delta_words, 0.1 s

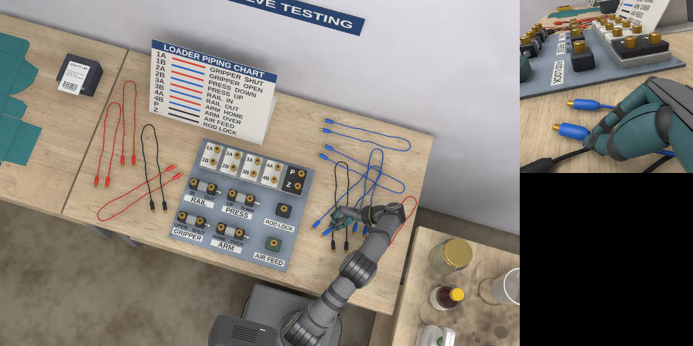R 275 1954 404, -59 64 -49, -64 0 77, 0, tips 16 30 105, 14 43 106, 5 37 62. Base. Camera 1957, 2 96 29, 100 -2 0

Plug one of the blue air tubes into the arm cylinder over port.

R left 1 down 2 tipaway 0t498513496i502490496m500500497 B500500500
